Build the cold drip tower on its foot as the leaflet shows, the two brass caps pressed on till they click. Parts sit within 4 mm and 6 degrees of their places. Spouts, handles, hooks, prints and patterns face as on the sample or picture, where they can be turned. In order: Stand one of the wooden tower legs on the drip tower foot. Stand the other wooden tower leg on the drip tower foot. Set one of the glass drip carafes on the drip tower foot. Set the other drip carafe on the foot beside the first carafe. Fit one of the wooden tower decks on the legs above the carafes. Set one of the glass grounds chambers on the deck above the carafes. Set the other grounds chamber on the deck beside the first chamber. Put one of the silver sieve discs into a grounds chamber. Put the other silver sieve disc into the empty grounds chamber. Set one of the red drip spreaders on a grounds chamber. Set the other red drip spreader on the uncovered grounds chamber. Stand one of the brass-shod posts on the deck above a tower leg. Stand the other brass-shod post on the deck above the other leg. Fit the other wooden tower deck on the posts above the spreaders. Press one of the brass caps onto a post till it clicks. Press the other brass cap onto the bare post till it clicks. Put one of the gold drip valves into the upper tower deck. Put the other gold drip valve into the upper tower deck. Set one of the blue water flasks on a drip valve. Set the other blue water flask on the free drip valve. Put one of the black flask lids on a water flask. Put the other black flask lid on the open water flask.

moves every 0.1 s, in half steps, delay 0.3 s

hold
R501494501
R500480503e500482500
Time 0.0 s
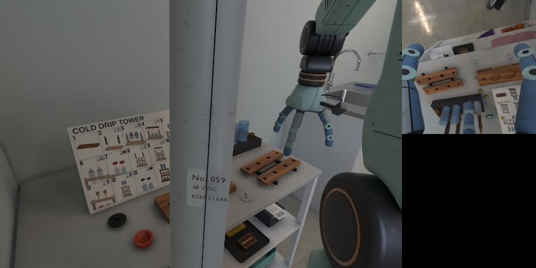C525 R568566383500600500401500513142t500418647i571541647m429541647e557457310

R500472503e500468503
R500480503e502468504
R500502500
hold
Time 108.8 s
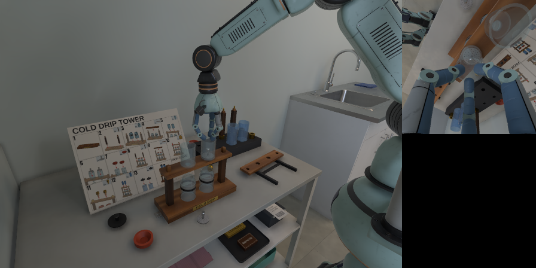C525 R510582418505600497433506574019t500483647i516509647m485509647e577475395

R500488500
R500474497
R501470484500502500500
R501474467
R502490443501504501500
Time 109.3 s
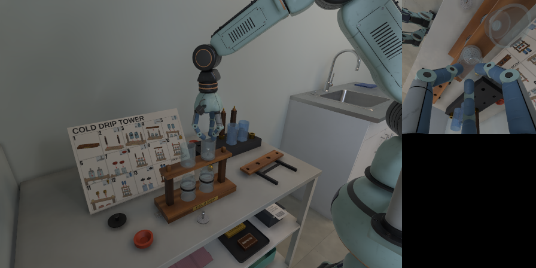C525 R510581418505600497433506574022t500481647i517509647m483510647e577474395

R501510426501504501500
R501536418500504503500
R500558422500504503500t500497500i502502500m498501500
R499576435500506503500
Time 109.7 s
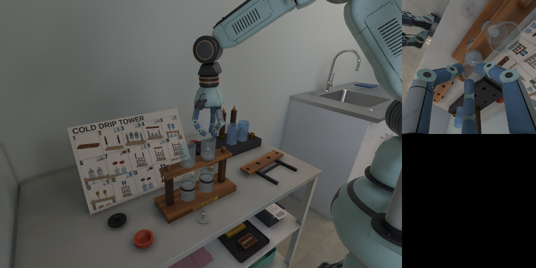C525 R510576411505600497434505575022t500481647i517509647m483510647e580471391

R496588449500506503500m498501500
R494598461500504503500
R491602469501504501500i501500500
R488602478501504501500
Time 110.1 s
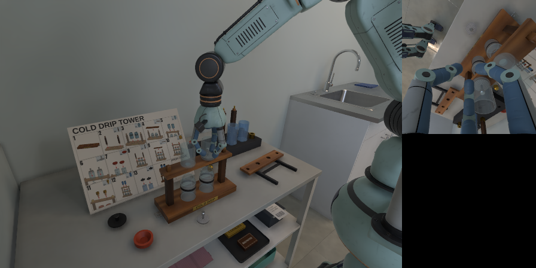C525 R510587395503600498437503577025t500479647i518510647m482510647e576472386

R488600480502504504500
R490594487502504504500
R494586492500506503500
R496560496500504503500
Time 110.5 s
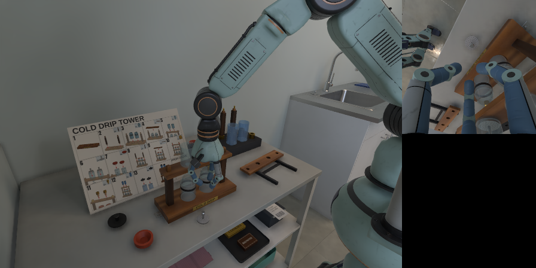C525 R508609388502600499439502579027t500478647i519511647m481511647e565482384

R497540497500502503500
R499518499
hold
hold
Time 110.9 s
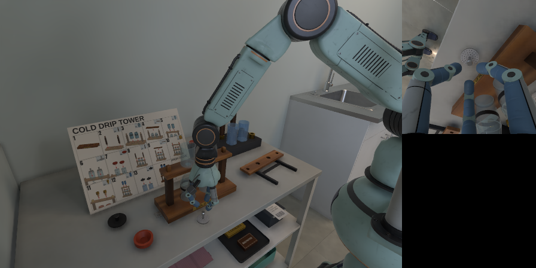C525 R506627385501600500442501582027t500478647i519511647m481511647e556493384

hold
hold
R500512500t500505500i495497500m504497500
R500526500
R500528500t500505500m504497500
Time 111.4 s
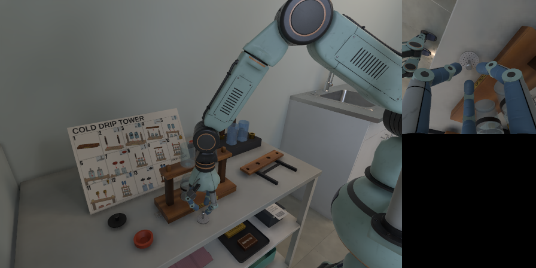C525 R506630385500600499442500582027t500478647i519511647m481511647e555495384

R500524500t500505500i495497500m505497500
R500514500t500505500i495497500m505498500
Rt500505500i495497500m505498500
Rt500505500i495497500m505497500
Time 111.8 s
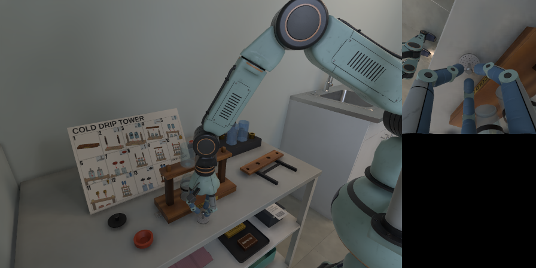C525 R506634385500600499442500582018t500483647i515509647m485509647e553498384

Rt500501499i498499499m502499499
Rt500504497i494496496m506496496
Rt500507495i489494493m510494493
R500498500t500509496i488493493m511494493
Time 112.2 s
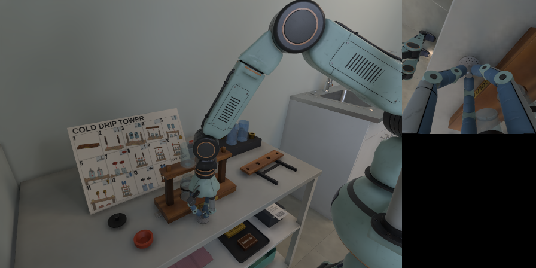C525 R506635385500600499442500582009t500488647i511506648m489507648e552499384

R500486500
R500468500
R500444500t500508496
R500422500
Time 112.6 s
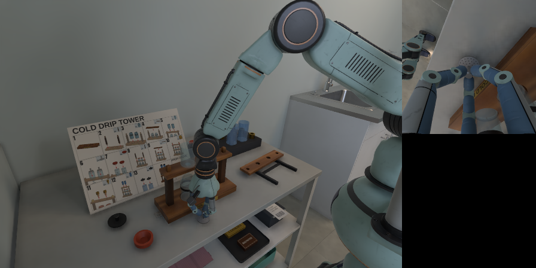C525 R506635385500600499442500582007t500488646i510506647m490506646e552499384

R499404501
R499398501
R497394503
R496392504
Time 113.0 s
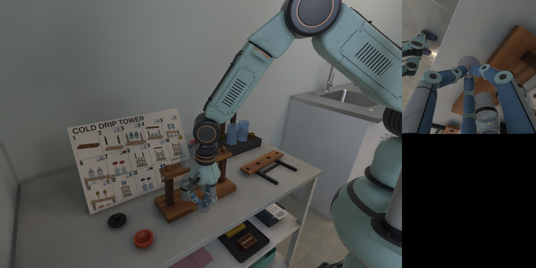C525 R506621385499600500442500582007t500488646i510506647m490506646e558491384

R493392507
R490394510
R485398516
R476404525
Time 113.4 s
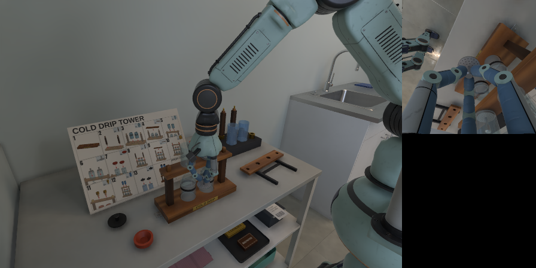C525 R505598386499600500442500582007t500488646i510506647m490506646e568478382

R471422539
R467444552
R463468559
R465490563
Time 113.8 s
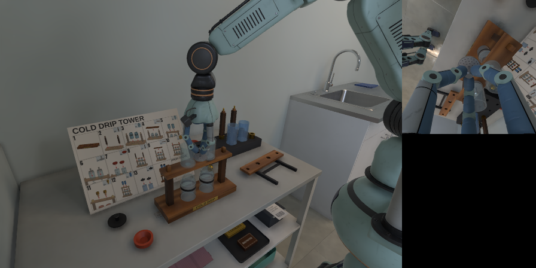C525 R501576390499600499442500582007t500488646i510506647m490506646e577471382

R471506550
R482512533
R492508514
hold
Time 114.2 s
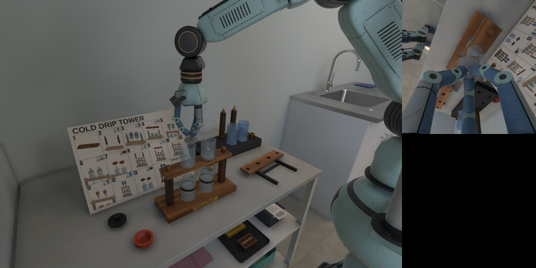C525 R494571403500600499442501582007t500488646i510506647m490506646e574474387

R500500500
hold
R500502500
R500510500497500503500
R500520500494500503500
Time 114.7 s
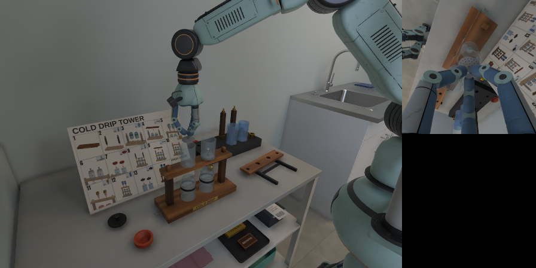C525 R492572406500600499442500582007t500488646i510506647m490506646e571477389

R500522500494500503500
R500522500
R500522500
R500524500
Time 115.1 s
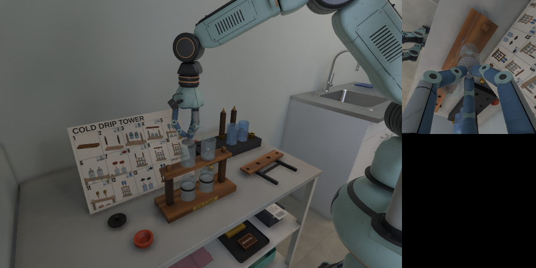C525 R492575406498600497442502582007t500488646i510506647m490506646e571477390

R499524501
R499520501
R500510500
hold
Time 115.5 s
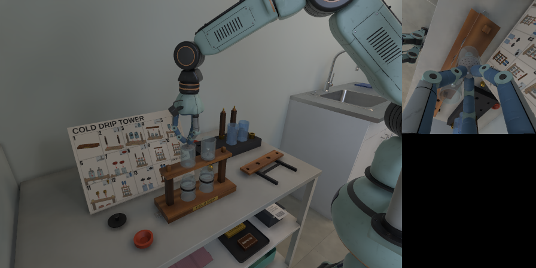C525 R492580406498600496442502582007t500488646i510506647m490506646e570479390

hold
hold
Rt500504498i494497497m505497498
R500498500t500501500i499500500m501500500
Rt500498500i502501500m498501500
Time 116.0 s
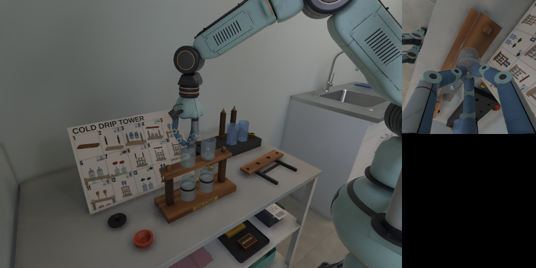C525 R492582406498600496442502582007t500488646i510506647m490506646e569480391

Rt500496500i504502500m497502500
Rt500494499i506503499m495503499
Rt500494500m495503500
Rt500497500i503502500m497502500
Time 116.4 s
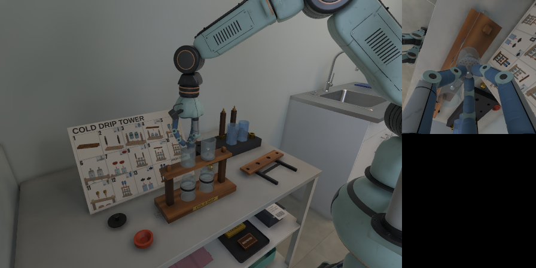C525 R492582406498600496442502582011t500487647i512507647m488507647e569480391

hold
R500498500
R500486500
R498474496t500494500i505503500m494503500
R490466485500502500500t500482500i516509500m484509500
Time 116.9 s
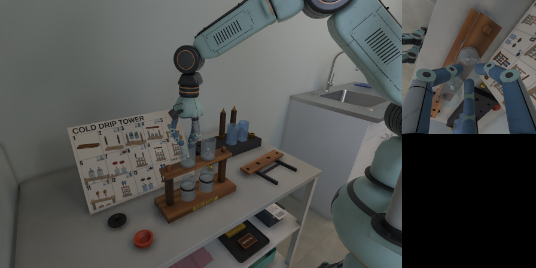C525 R492582406498600496442502582022t500481646i517509646m484510646e569480391

R481468471t500475500i522513500m478512500
R465482450501504499500t500480500m482510500
R452500432501504499500
R446524421501504499500
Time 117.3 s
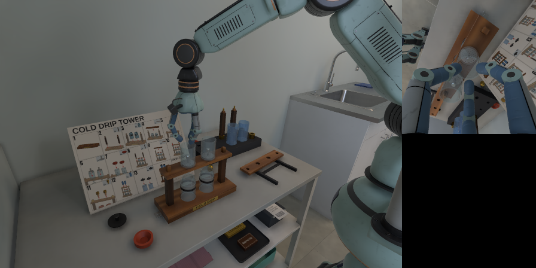C525 R491577405497600496443502582033t500475646i521512647m479512646e570478390

R446546421500504500500
R450562427500504500500
R455574434501504501500
R459580441501504501500
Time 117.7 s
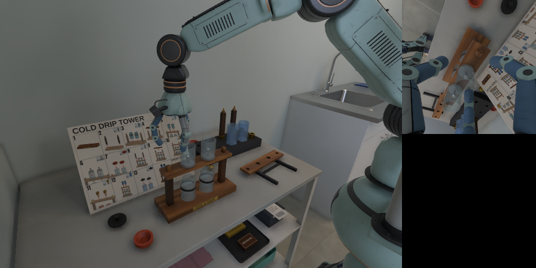C525 R482576391499600497445501584073t500455646i539522647m462522647e564483383

R461586443500504500500
R465590450500506500500
R469594460501506501500
R474600467501504501500
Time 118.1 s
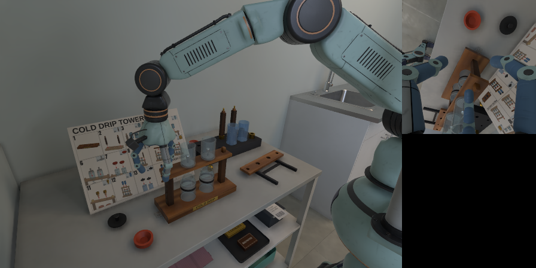C525 R472592377499600498448501585074t500455646i539523647m461522646e553496377

R478600471501504501500
R483594478
R486586483500504500500
R491564489
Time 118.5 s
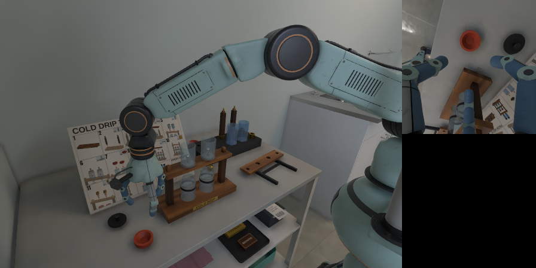C525 R465612367500600499451501587074t500455646i539523647m461522646e544514371

R496540493501502501500
R497518497
hold
hold
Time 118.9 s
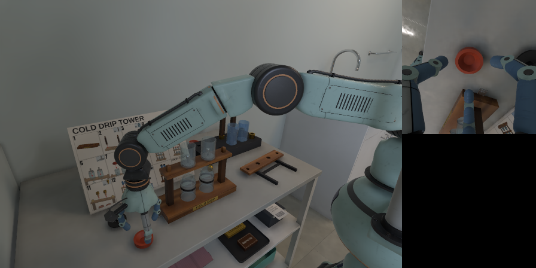C525 R462630363500600499453501588074t500455646i539523647m461522646e540530368

hold
R500514500t500505500i496497500m504498500
R501526499
R500530500t500505500i496497500m504498500
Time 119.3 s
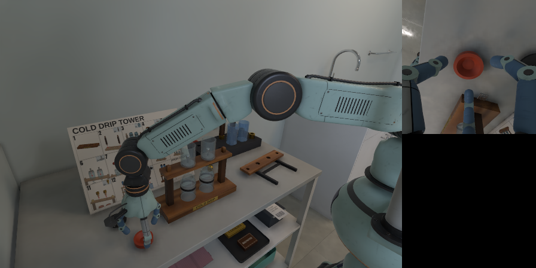C525 R462633363499600500454500589074t500455646i539523647m461522646e540532368

R500524500t500505500i495498500m504498500
R500516500t500505500i495498500m504498500
Rt500505500i495498500m504497500
Rt500505500i495497500m504497500
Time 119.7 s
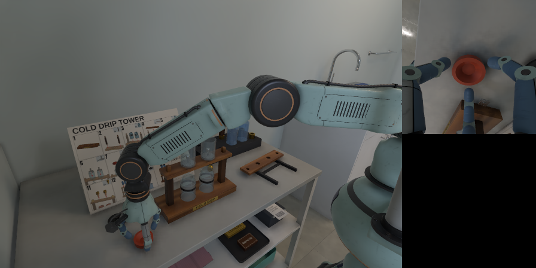C525 R462638363500600500454500589065t500460647i536520647m465520647e539535368

Rt500505500i495497500m504497500
Rt500505500i495497500m504498500
Rt500501500i499499500m501500500
R500498500t500503499i495497498m505498499
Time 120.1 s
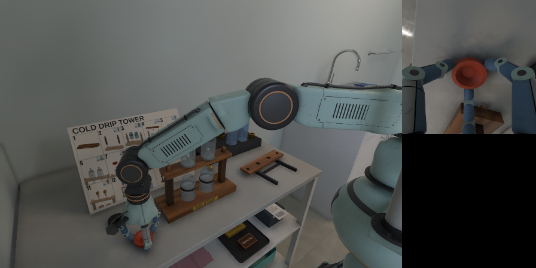C525 R462639363500600500454500589053t500466647i530518647m469517647e539537368

R500488500t500507498i491494497m509495497
R500472500t500509497i488493496m512493496
R506446503t500509497
R511426505
R519412512
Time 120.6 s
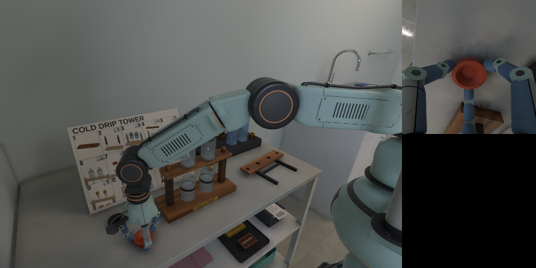C525 R462638363500600500454500589050t500467647i529517647m471517647e539536368

R527404518
R534402525
R539406529
R537408533
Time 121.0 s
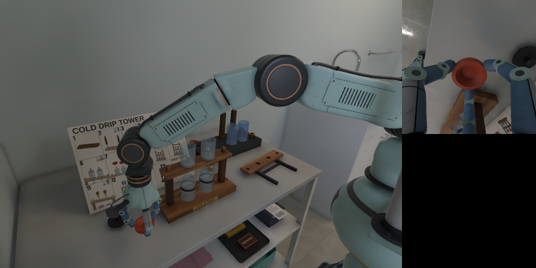C525 R464624364499600500454499589049t500468646i529517647m471517646e542521369

R536408537
R532414545
R532416553
R532422562
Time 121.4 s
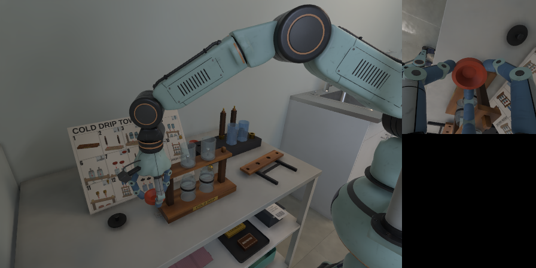C525 R472603370499600500454499589049t500468646i529517647m471517646e550501373

R534432569
R537442577
R543454580
R543472577
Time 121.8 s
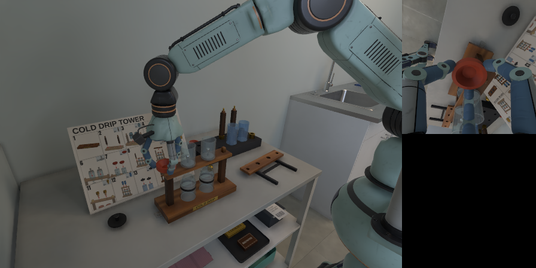C525 R479584381499600500454499589049t500468646i529517647m471517646e559487378

R538492570
R528506552
R519512532
R507508513
